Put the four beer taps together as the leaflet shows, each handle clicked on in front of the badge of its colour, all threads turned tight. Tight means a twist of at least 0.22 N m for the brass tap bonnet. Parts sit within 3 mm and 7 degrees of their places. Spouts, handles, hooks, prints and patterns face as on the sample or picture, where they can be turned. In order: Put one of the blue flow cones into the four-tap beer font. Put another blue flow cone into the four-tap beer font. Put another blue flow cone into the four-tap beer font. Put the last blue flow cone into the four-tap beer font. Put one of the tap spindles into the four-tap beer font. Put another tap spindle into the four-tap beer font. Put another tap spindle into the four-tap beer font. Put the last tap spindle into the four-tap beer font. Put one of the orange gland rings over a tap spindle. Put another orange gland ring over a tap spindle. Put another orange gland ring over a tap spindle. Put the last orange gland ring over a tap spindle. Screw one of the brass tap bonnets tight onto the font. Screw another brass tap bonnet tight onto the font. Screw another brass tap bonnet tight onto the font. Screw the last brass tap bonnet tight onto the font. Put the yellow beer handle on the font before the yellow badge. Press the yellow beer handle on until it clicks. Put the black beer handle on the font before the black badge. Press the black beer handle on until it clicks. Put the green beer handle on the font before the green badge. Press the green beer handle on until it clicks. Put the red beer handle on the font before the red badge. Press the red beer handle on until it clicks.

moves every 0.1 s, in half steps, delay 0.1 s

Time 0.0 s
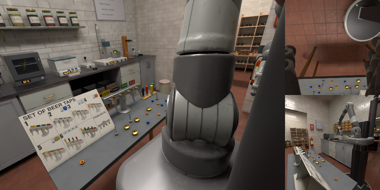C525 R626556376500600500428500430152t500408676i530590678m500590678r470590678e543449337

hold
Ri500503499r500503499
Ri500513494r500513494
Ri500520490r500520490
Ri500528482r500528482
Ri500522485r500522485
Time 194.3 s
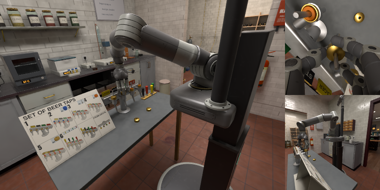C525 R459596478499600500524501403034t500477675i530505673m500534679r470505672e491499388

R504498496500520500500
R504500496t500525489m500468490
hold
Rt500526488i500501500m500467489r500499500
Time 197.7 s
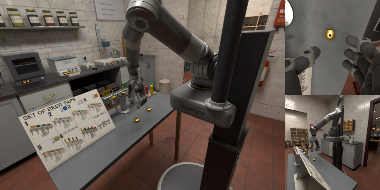C525 R484611455500600500585500448052t500461676i530535678m500536678r470536678e504485376

R494538504500466500500
R496540504500466500500
R496542502500466500500
R496546502500472500500
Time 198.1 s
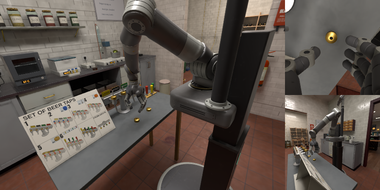C525 R483620456500600500596500473052t500461676i530535678m500536678r470536678e500487381

R496548502500478500500
R498542500502486500500
R500532500
R500516500500500502500
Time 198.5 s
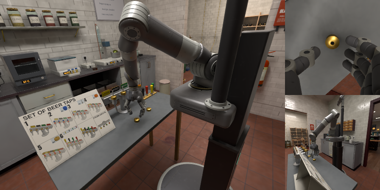C525 R482630456501600501599500487052t500461676i530535678m500536678r470536678e496492386

hold
hold
R502500500
R502504500
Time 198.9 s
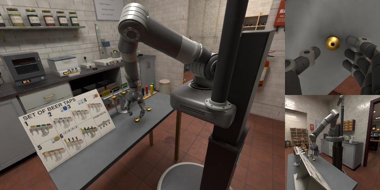C525 R482631456500600500599500487052t500461676i530535678m500536678r470536678e495493386

R502520502
R502536504
R500540502
R500536500
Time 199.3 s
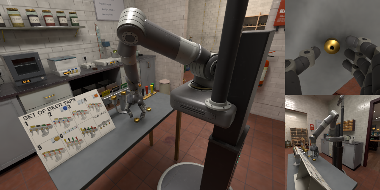C525 R482637457500600500599500487052t500461676i530535678m500536678r470536678e493496388

R500530500
R500522500
R500510500
hold
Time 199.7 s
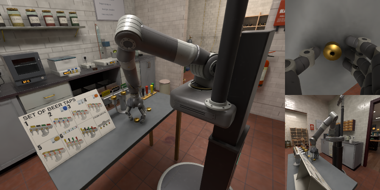C525 R482643457500600500599500487052t500461676i530535678m500536678r470536678e490501389

hold
R500500500
Rt500504500i500497500m500496500r500497500
Rt500512500i500489500m500488500r500489500
Rm500488500
Rt500502500i500500501m500499500r500499500
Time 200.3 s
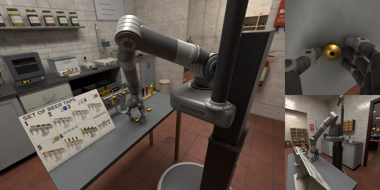C525 R482643457500600500599500487040t500467676i530530678m500530678r470530678e490501390

Rt500503499i500501500m500499499r500501500
Rt500506498i500500499m500497499r500500499
R500498500t500507498m500496499
R502486502t500507498i500496499m500495499r500496499
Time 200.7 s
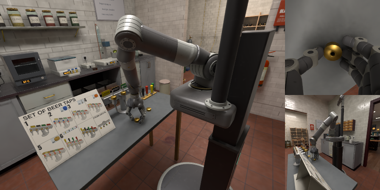C525 R482643457500600500599500487036t500470675i530528677m500530678r470528677e490501390

R504470502500498500500m500494499r500497500
R512444505500492500500e523458491
R519424509500480500500m500493498
R521426511500446500500m500492498r500499500
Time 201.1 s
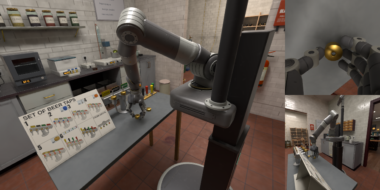C525 R484633458500600501600501492036t500472675i530525677m500531678r470525677e492496389

R519440513500414498500
R515450515500400498500
R511456513500396498500t500505499i500499500
R507456510500396498500
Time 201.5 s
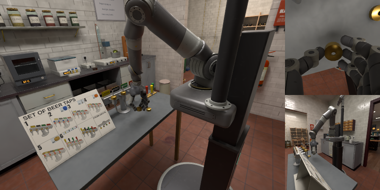C525 R488620460500600501584500554035t500472675i530525677m500530678r470525677e502479395

R505456510500396500500
R503456510498396500500
R503456512500396498500e548460533
R501456514500398498500e548464527
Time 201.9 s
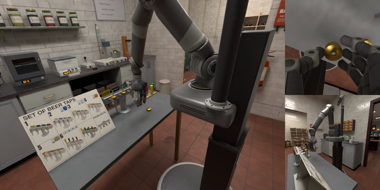C525 R489610463499600500518500598035t500472675i530524677m500530678r470525677e514466405

R499456512500398498500e550466533
R499456516500396500500e550468533
R499456516500396500500
R497456514500398498500
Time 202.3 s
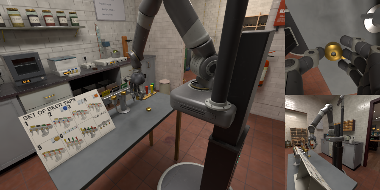C525 R489601466499600500442499581035t500472675i530524677m500530678r470525677e526458412

R495458516500398498500
R493460520500396498500
R493460520500396500500
R493460520500400500500
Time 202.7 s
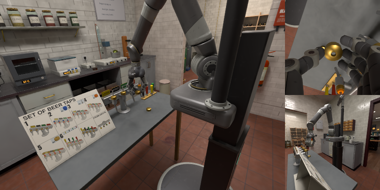C525 R488591470500600501401500514035t500472675i530524677m500530678r470525677e536453418

R491462521500402498500e517494513
R489466523500402498500e509496513
R486470525500404500500e509498517
R486472527500406500500
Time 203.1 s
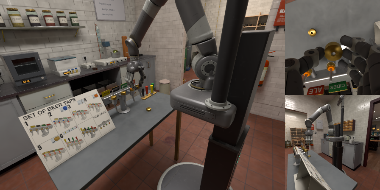C525 R485583475500600500419500442035t500472675i530524677m500530678r470525677e541451422

R486474529500406498500
R482478531500408498500
R480482533500410500500
R480486537500414500500
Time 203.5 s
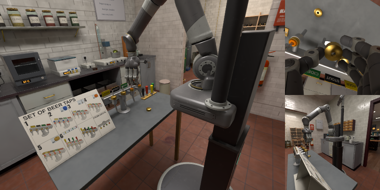C525 R482578481500600500477500403035t500472675i530524677m500530678r470525677e542451426

R473490548500428500500
R469496552500448500500
R475506541500474500500
R486510525
